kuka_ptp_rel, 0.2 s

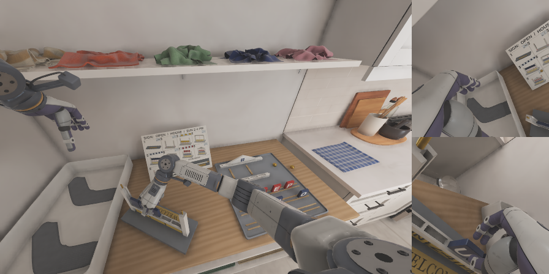R joints 49 10 -55 75 81 -82 -92, 508 63 149, 19 21 -96, -71 71 2, 25, tips 15 27 124, 24 67 125, 6 66 125, -10 40 63, -22 39 58. L joints 94 43 -62 99 67 -98 49, 592 200 510, 0 0 -100, -100 0 0, 96, tips 15 12 123, 21 -106 124, 4 -106 125, -13 -107 122, -28 -104 102. Torso joints 866. Base. Head -22 35. Camera 132 -32 745, 76 -30 -57, -37 -93 0

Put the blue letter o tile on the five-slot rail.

R: PTP_REL {A1 -2.26, A2 5.59, A3 2.25, A4 8.80, A5 -1.49, A6 1.75, A7 8.26}
R: GRIP(24.7)
R: SET_ring({ring_x 0.0, ring_y 0.0, ring_z 1.8})
L: PTP_REL {A1 0.06, A2 -0.13, A3 -0.03, A4 0.02, A5 -0.03, A6 -0.10, A7 0.11}
